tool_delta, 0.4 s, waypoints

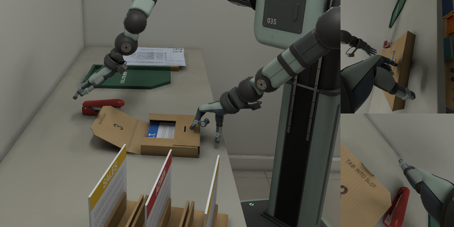R -207 495 1291, 8 100 0, -99 8 7, 23, tips 53 85 62, 22 118 84, 3 123 91, -15 119 84. L 112 540 1167, -28 95 -10, 75 16 -64, 57, tips 13 10 103, 13 -82 105, 5 -37 63, -8 -33 55. Base. Camera 579, 1 38 92, 100 -3 0

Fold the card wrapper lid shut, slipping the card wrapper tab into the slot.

R500500500500500500477t501496505i498453507m501452506r503456508 L501503504498500501498t500499500i502506501m500500500r500499501 B500500500
